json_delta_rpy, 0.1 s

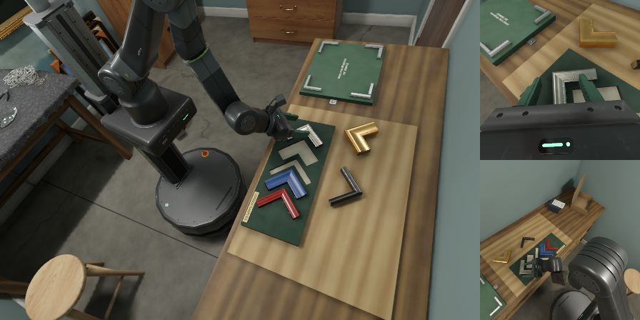R 597 170 919, 48 63 -62, 80 -60 1, 67. Base. Camera 834 -325 1599, -42 36 -83, 83 53 -19

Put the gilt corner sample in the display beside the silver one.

{"arm": {"position": {"x": 17.1, "y": 8.1, "z": 2.4}, "rotation": {"roll": 0.0, "pitch": 0.0, "yaw": -0.8}}}
